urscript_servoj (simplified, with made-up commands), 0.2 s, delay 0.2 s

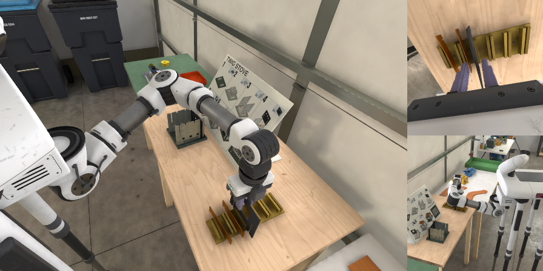R joints -10 106 84 110 72 90 11, 553 -333 102, 0 0 -100, 93 -36 0, 26. Torso joints 588. Base. Camera 230 -477 653, 54 52 -67, 70 -71 2
servoj([-0.1791, 1.8547, 1.4596, 1.9148, 1.2641, 1.5751, 0.1870])
rq_move(194)
set_torso([0.588])
set_base([0.000, 0.000, 0.0000])

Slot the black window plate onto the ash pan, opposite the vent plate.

rq_move(255)
set_base([0.000, 0.000, -0.0004])
